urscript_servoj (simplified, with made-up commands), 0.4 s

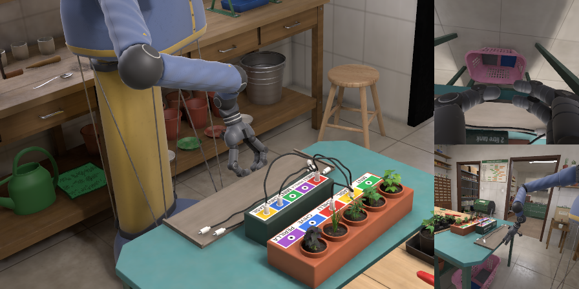R joints 75 47 -116 126 -64 -54 89, 577 -256 773, 40 -11 -91, 26 97 0, 21, tips 0 -23 159, 15 21 160, -15 21 160. Torso joints 792. Base. Camera 1501 -1843 1878, -49 73 -47, 85 52 -7
servoj([1.3138, 0.8153, -2.0223, 2.1910, -1.1233, -0.9414, 1.5568])
rq_move(219)
set_thumb([0.000, -0.023, 0.159])
set_index([0.015, 0.021, 0.160])
set_middle([-0.015, 0.021, 0.160])
set_torso([0.792])
set_base([0.000, 0.000, 0.0000])

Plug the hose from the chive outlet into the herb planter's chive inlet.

servoj([1.3550, 0.8000, -2.0265, 2.2461, -1.2151, -0.9257, 1.6711])
rq_move(216)
set_index([0.015, 0.022, 0.160])
set_middle([-0.015, 0.022, 0.160])
